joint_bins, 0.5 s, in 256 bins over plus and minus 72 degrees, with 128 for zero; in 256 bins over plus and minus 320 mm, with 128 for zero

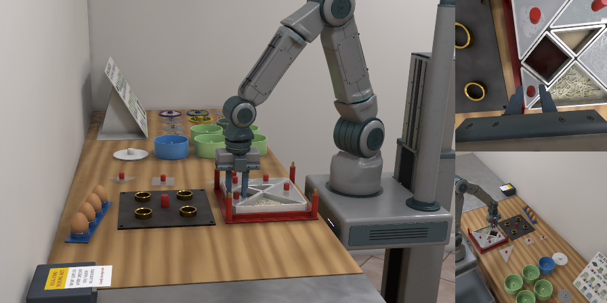R joints -27 16 -14 129 2 36 102, 422 86 58, 0 -4 -100, -100 0 0, 29. Torso joints 457. Base. Camera 672 1470 609, -15 -94 -30, -99 15 2

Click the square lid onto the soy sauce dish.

128 125 128 127 127 132 129 66 128 128 128 128
